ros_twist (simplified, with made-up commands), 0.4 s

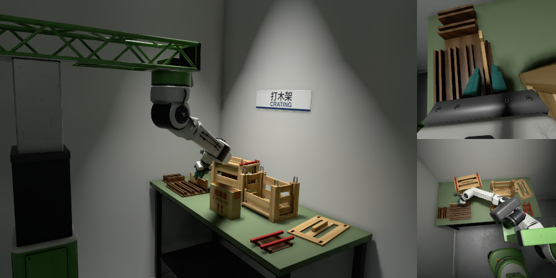R 777 558 873, 0 62 -79, 100 1 0, 25. Base. Camera -131 -1000 1355, 53 84 -14, 85 -53 3

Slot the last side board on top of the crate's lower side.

twist: {linear: {x: 0.000, y: 0.007, z: -0.018}, angular: {x: 0.00, y: 0.00, z: 0.00}}
gripper: {position: 0.025}
cmd_vel: {linear: {x: 0.000, y: 0.000}, angular: {z: 0.000}}
